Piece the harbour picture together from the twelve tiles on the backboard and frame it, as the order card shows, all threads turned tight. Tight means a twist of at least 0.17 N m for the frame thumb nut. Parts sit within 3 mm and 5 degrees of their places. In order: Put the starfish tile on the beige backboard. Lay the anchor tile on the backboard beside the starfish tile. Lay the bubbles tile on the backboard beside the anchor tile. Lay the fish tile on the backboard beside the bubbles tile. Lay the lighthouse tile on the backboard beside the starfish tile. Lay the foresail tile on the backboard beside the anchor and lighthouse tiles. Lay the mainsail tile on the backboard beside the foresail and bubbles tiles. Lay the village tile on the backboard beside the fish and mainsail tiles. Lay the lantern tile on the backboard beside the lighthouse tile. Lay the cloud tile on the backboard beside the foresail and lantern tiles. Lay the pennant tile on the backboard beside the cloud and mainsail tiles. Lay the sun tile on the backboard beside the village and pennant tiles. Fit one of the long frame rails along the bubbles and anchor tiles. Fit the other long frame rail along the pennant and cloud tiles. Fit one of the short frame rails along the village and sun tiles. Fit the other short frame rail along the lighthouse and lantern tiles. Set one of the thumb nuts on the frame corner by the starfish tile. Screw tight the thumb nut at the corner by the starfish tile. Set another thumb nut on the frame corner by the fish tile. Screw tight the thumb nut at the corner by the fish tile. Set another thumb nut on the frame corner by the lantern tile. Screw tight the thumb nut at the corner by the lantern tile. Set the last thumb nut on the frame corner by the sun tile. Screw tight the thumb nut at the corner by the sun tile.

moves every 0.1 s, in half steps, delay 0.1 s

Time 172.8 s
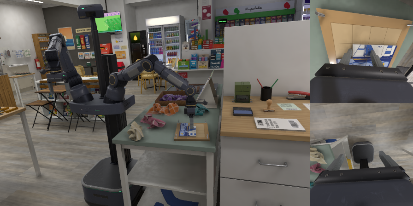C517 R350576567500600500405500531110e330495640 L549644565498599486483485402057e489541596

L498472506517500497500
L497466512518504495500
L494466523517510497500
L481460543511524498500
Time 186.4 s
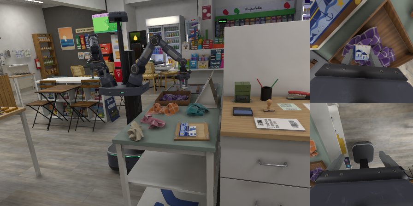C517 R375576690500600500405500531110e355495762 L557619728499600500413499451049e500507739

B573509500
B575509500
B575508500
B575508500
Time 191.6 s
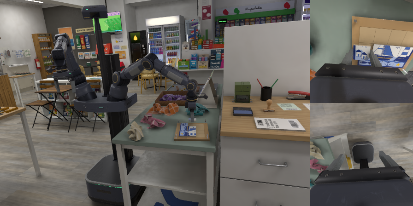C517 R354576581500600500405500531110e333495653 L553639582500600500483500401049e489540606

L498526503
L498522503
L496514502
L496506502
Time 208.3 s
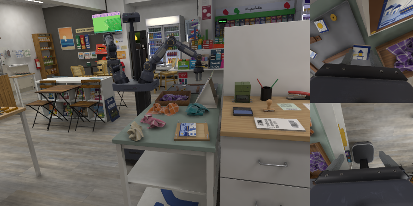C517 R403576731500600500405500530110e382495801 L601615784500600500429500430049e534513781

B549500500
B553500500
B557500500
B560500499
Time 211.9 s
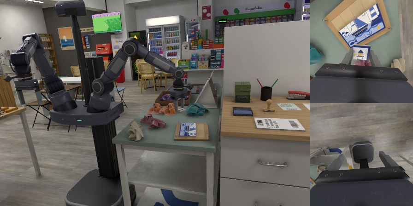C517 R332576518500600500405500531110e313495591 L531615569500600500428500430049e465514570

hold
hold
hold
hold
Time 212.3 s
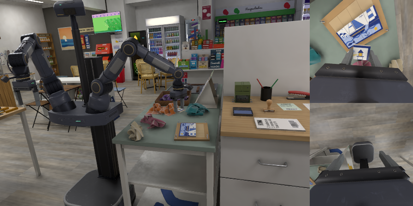C517 R332576516500600500405500531110e312495589 L530615567500600500428500430049e465514567

hold
hold
hold
L503498499500498500500
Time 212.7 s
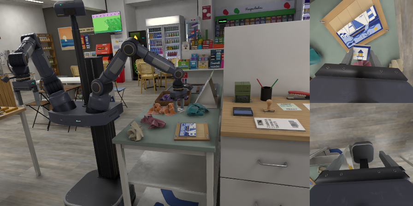C517 R332576516500600500405500531110e312495589 L530615567500600500428500430049e465513567

L508500491500494500500
L524506475500484500500
L541512460500472500500
L557526444500462500500
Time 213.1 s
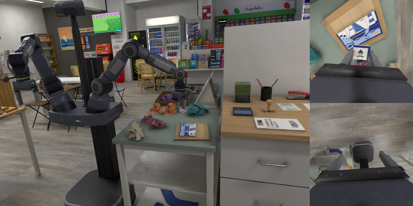C517 R332576516500600500405500531110e312495589 L535617562499600500437500423049e468518564

L567540432498456499500
L571556427498452499500
L570566429499452497500
L564568437499458497500
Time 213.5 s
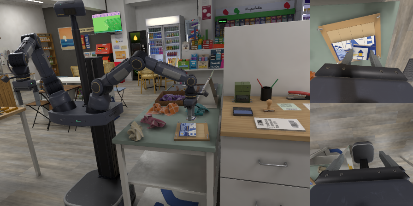C517 R332576516500600500405500531110e312495589 L548626549499600500462500407049e476533559

L550558451498466499500
L531538472498478499500
L516522487498488499500
hold
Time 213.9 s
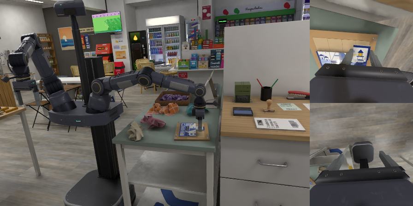C517 R332576516500600500405500531110e312495589 L558637539500600500483500401049e484557557

L500500500
hold
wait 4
L498500503
L499502504
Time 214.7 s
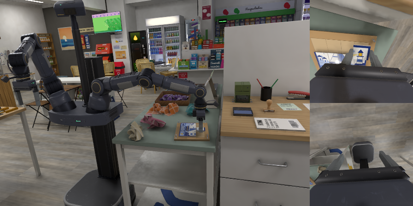C517 R332576516500600500405500531110e312495589 L558638539500600500483500401049e484558557

L498510503
L499518502
L499524502
L498526503
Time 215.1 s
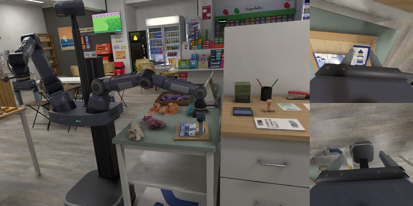C517 R332576516500600500405500531110e312495589 L558641539500600500483500401049e485561557

L496520502
L496512502
L496506502
L495502504
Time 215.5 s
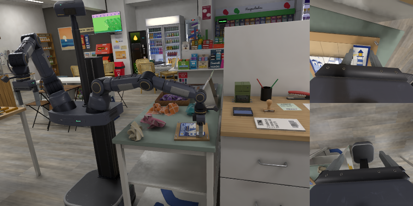C517 R332576516500600500405500531110e312495589 L558645539500600500483500401049e485562557

hold
L496498502
hold
hold
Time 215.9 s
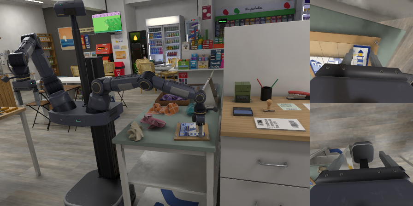C517 R332576516500600500405500531110e312495589 L557646539500600500483500401049e485562556

hold
L501498503500500500510
L499498502500500500508
L498498503
hold
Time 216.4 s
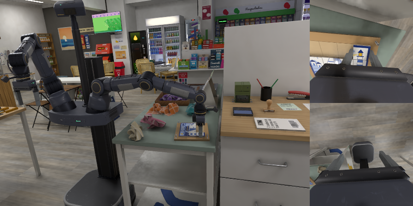C517 R332576516500600500405500531110e312495589 L557646539500600500483500401059e485562557

L498496503
L498492503
L499484502
L499472502
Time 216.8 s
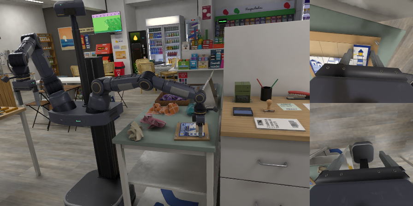C517 R332576516500600500405500531110e312495589 L557645539500600500483500401057e485562557

L497462505
L492460512
L482456527
L466454547
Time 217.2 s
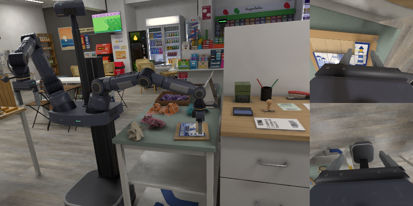C517 R332576516500600500405500531110e312495589 L557639540500600500483500401057e484556556

L451448569
L442444586
L437446593
L435452593
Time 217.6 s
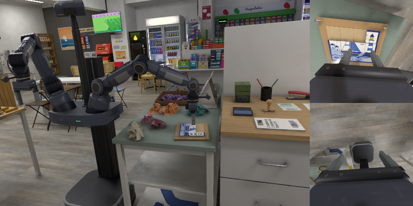C517 R332576516500600500405500531110e312495589 L548628553500600500483500401057e477535559

L438460588
L449470576
L465480556502500501500
L479490532
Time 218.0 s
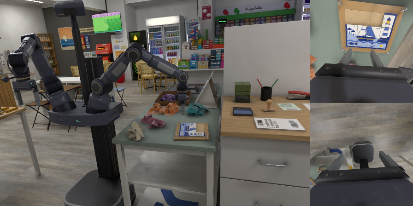C517 R332576516500600500405500531110e312495589 L536620571500600500483500401057e470520565

L491496513
L496498507
hold
hold
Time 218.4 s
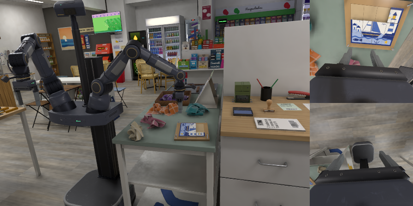C517 R332576516500600500405500531110e312495589 L533619575500600500483500401057e468517567

hold
B499500500
B496500500
B491500500
B486500500
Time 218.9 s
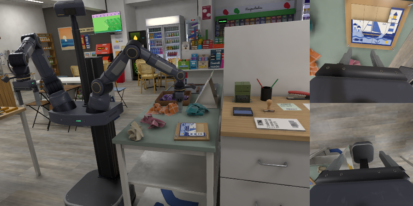C517 R332576517500600500405500531110e312495590 L534619576500600500483500401057e469517568

B482500500
B477500500
B473500500
B468500500
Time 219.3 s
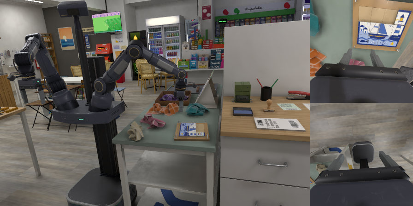C517 R335576526500600500405500531110e315495599 L536619585500600500483500401057e471517577

B464500500
B460500500
B457500500
B452500500
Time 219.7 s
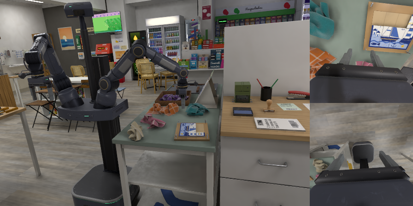C517 R340576540500600500405500531110e319495610 L541619598500600500483500401057e475517588

B448500500
B445500500
B442500500
B438500500
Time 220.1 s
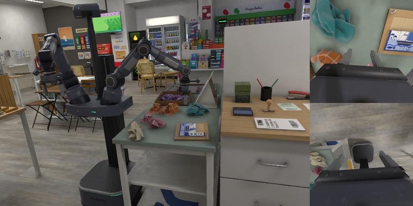C517 R347576561500600500405500531110e326495631 L548619619500600500483500401057e482517608

B436500500
B432501500
B431501500
B429500500
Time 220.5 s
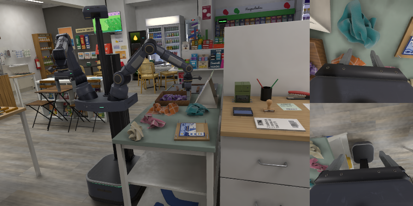C517 R357576590500600500405500531110e337495663 L558619649500600500483500401057e493517641

B428500500
B426500500
B424500500
B424500500
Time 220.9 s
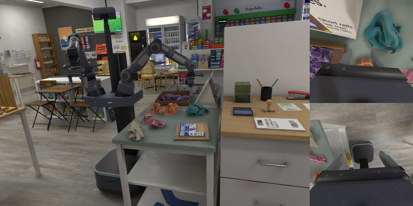C517 R366576620500600500405500531110e347495693 L568619679500600500483500401057e503517670

B423500500
B422500500
B423500500
B424500500
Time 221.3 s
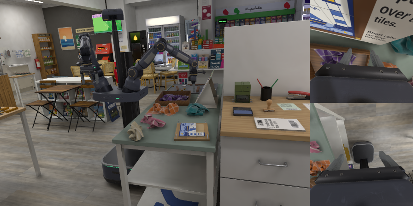C517 R377576652500600500405500531110e357495724 L578619710500600500483500401057e513517702

B424500500
B424500500
B424500500
B426500501
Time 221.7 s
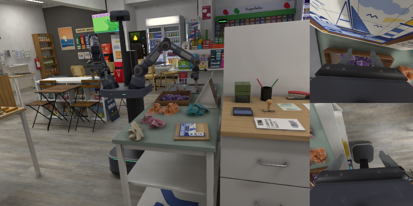C517 R386576678500600500405500532110e365495747 L587619737500600500483500401057e521517725

B429500500
B429500500
B431500500
B434500500
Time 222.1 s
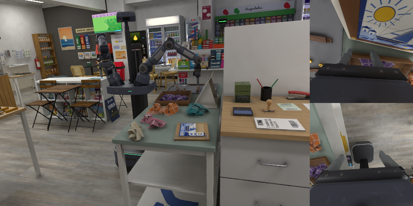C517 R395576707500600500405500531110e374495776 L597619766500600500483500401057e530517754

B436500500
B440500500
B442501500
B446501500
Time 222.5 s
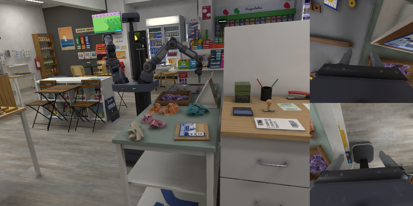C517 R404576733500600500405500531110e383495802 L605619791500600500483500401057e539517780

B449500500
B453500500
B457500500
B460500500
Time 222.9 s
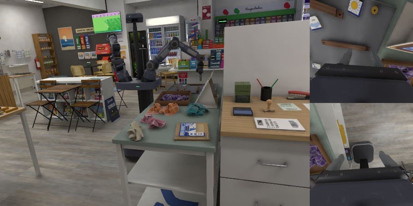C517 R411576753500600500405500531110e390495823 L612619812500600500483500401057e546517801

B464500500
B468500500
B474500500
B478500500
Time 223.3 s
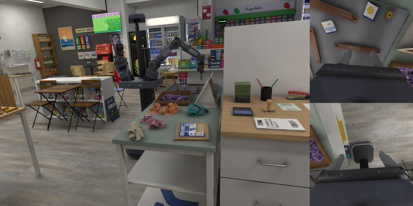C517 R416576768500600500405500531110e396495841 L617619827500600500483500401057e552517818

B482500500
B486500500
B492500500
B496500500
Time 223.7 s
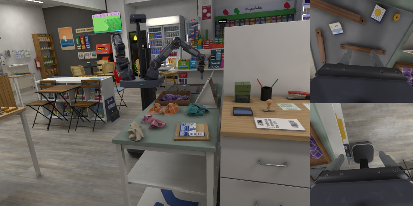C517 R418576774500600500405500531110e397495846 L619619832500600500483500401057e553517823

hold
hold
hold
hold
L502500508500498500500
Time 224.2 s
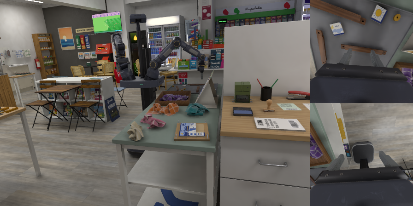C517 R418576774500600500405500531110e398495847 L619619832500600500483500401057e554517824

L507502514500496500500
L520512535500490500500
L534524557500482500500
L548542578500476500500
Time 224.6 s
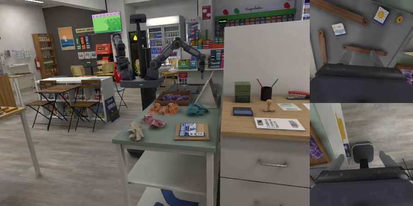C517 R418576774500600500405500531110e398495846 L621620836500600500487500401057e556519825

L557556587498472499500
L550564580498474499500
L542562570500478500500
L526542544501486498500
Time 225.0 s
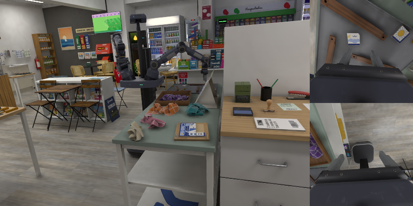C517 R418576774500600500405500531110e398495847 L633633854499600500507500400057e570537833

L512522522
L503506509
hold
hold
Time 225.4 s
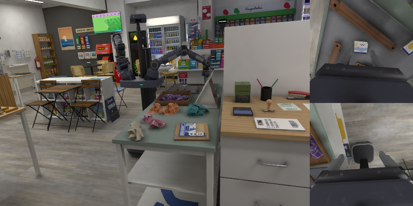C517 R418576774500600500405500531110e398495847 L636638858500600500512500401057e572540835

hold
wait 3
L499502502
L498504503
L496512502
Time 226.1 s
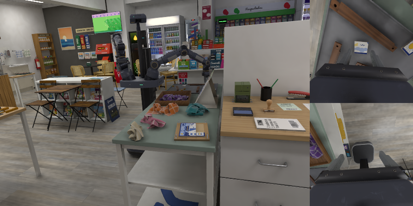C517 R418576774500600500405500531110e398495847 L636638858500600501512501401057e572541835

L496520502
L499528502
L499530502
L499528502
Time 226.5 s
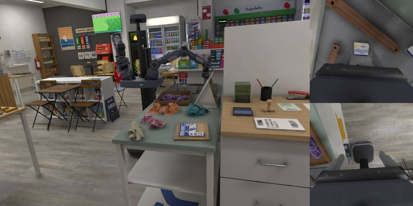C517 R418576774500600500405500531110e398495847 L635644859500600500512501401057e573544835

L499524502498498499500
L499516502
L499508502500500500500
hold
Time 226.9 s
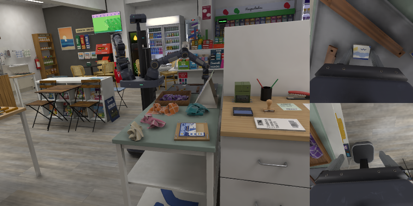C517 R418576774500600500405500531110e398495847 L636648859500600500512500401057e574546836

hold
hold
L497498501500500500486
hold
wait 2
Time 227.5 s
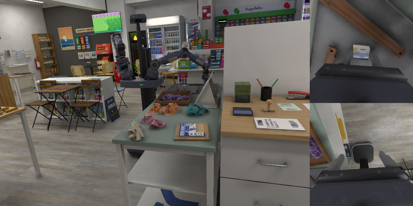C517 R418576774500600500405500531110e398495847 L635648858500600500512500401050e574546836

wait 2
L499496502
L499490502
L499478502
L499464502
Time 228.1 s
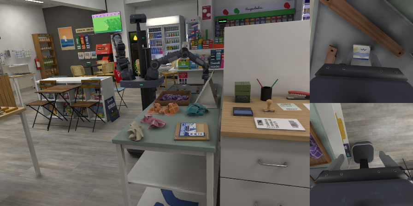C517 R418576774500600500405500531110e398495847 L636646859500600500512500401049e573545836

L496454499500502500500
L493454496500508500500
L486458485500522500500
L473462472500540500500
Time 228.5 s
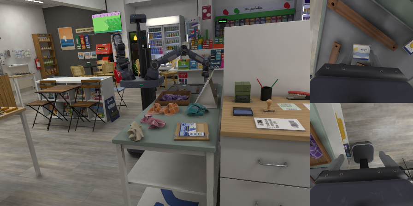C517 R418576774500600500405500531110e398495847 L634637857500600500504500400049e571538834

L459462458500558500500
L449460446499572502500
L445460441499578502500
L443460438500584500500
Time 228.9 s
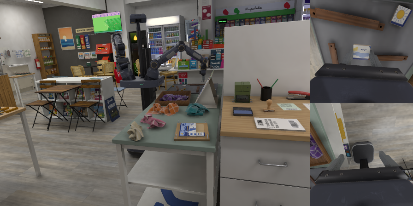C517 R418576774500600500405500531110e398495847 L625629846500600500457500410049e562525831

L443464438500586500500
L442468439500586500500
L444472440499584502500
L444474440499582502500
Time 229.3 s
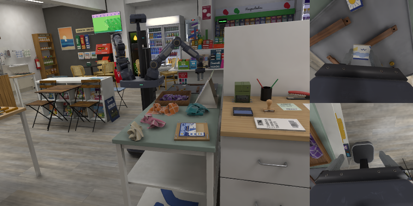C517 R418576774500600500405500531110e398495846 L613623833500600500412500452049e552514830

L448478445500576500500
L456482454500564500500
L471488468500546500500
L482492483500526500500
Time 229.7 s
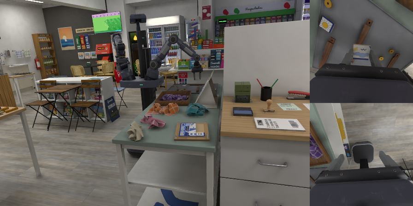C517 R418576774500600500405500531110e398495846 L604619823500600500400500494049e547508830

L492496494499510502500
hold
L499498502500500500500
hold
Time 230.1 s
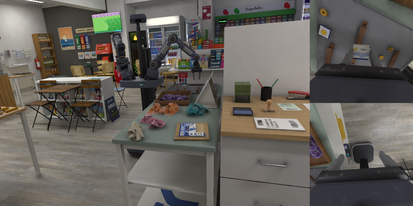C517 R418576774500600500405500531110e398495846 L603619822500600500400500503049e546507830

hold
B501500500
B504500500
B509500500
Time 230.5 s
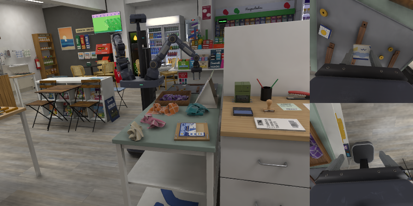C517 R418576774500600500405500531110e398495846 L603619821500600500400500502049e545507830

B514500500
B520500500
B524500500
B528500501
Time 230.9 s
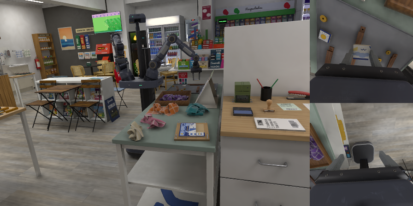C517 R415576766500600500405500531110e395495839 L600619814500600500400500502049e543507822

B533500501
B538500500
B542500500
B547500500
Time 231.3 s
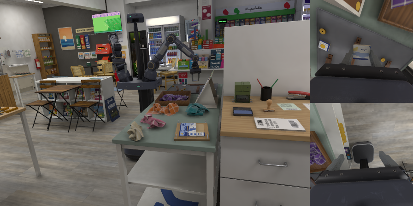C517 R411576754500600500405500531110e392495828 L596619802500600500400500502049e540507812

B551500501
B553500501
B557500501
B561500500
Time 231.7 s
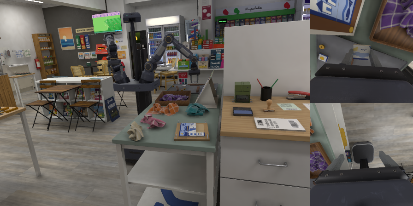C517 R404576730500600500405500531110e383495802 L589619779500600500400500502049e531507787

B562500500
B566500501
B568500501
B571500501
